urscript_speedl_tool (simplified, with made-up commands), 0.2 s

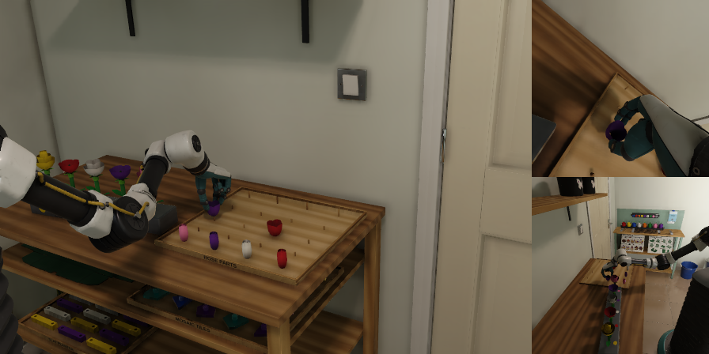R -178 630 1430, 1 100 0, 54 0 84, 33, tips 15 22 125, 24 69 126, 6 70 125, -10 40 62, -21 39 56. Base. Camera 693, -2 37 93, 100 5 0

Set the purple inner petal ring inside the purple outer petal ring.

speedl(in_tool([0.045, -0.019, -0.179, 0.00, 0.00, -0.02]), a=5)
rq_move(208)
set_thumb([0.000, 0.000, 0.000])
set_index([0.000, 0.000, 0.000])
set_middle([0.000, 0.000, 0.000])
set_ring([0.000, 0.000, 0.000])
set_little([0.000, 0.000, 0.000])
set_base([0.000, 0.000, 0.00])
